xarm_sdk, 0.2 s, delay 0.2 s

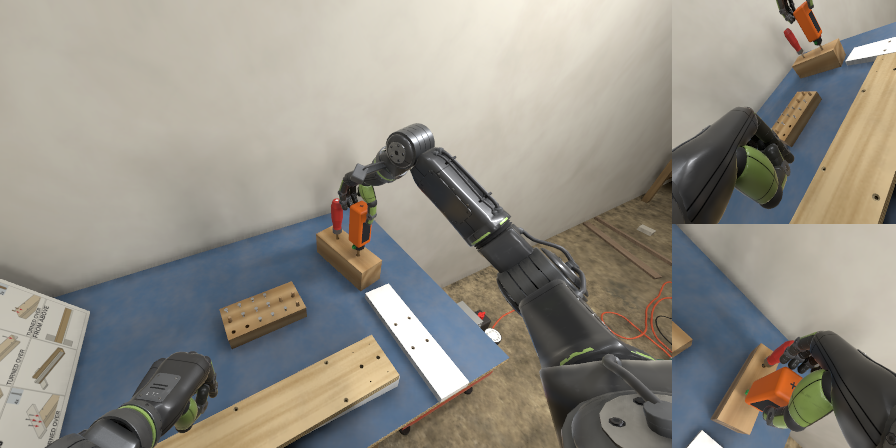R 594 -349 1016, 0 0 -100, 98 22 0, 60, tips 15 9 124, 21 84 125, 4 85 126, -12 85 122, -28 87 109. L 380 35 938, 20 -16 -97, -79 55 -26, 0, tips 21 -44 80, 17 -48 124, 6 -44 75, -10 -40 66, -22 -38 59. Base. Camera 99 -40 1447, 69 -35 -63, -45 -89 0
right.set_servo_cartesian([593.6, -348.7, 1016.0, 179.8, 0.2, 102.5])
right.set_gripper_position(533)
right.move_thumb(15.0, 9.2, 124.4)
right.move_index(21.2, 84.1, 125.5)
right.move_middle(3.9, 84.5, 125.7)
right.move_ring(-12.1, 85.0, 121.9)
right.move_little(-27.8, 86.9, 109.3)
left.set_servo_cartesian([379.9, 34.9, 937.6, -164.8, -1.0, -125.3])
left.set_gripper_position(0)
left.move_thumb(20.6, -44.1, 80.5)
left.move_index(17.2, -47.8, 124.5)
left.move_middle(6.1, -43.6, 74.7)
left.move_ring(-9.8, -40.2, 66.4)
left.move_little(-22.3, -38.5, 59.4)
base.move(0.0, 0.0, 0.0)

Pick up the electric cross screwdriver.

right.set_servo_cartesian([594.0, -348.9, 969.5, 179.7, 0.2, 102.5])
right.move_thumb(15.0, 8.9, 124.4)
right.move_index(21.0, 83.6, 125.5)
right.move_middle(3.9, 84.2, 124.8)
right.move_ring(-12.1, 84.8, 121.9)
right.move_little(-27.8, 87.5, 109.1)
left.set_servo_cartesian([379.7, 34.9, 937.7, -164.8, -1.0, -125.3])
left.move_thumb(20.5, -44.2, 80.5)
left.move_index(16.7, -47.7, 124.4)
left.move_middle(6.1, -43.0, 74.9)
left.move_ring(-9.9, -40.3, 66.7)
left.move_little(-21.8, -38.4, 60.1)
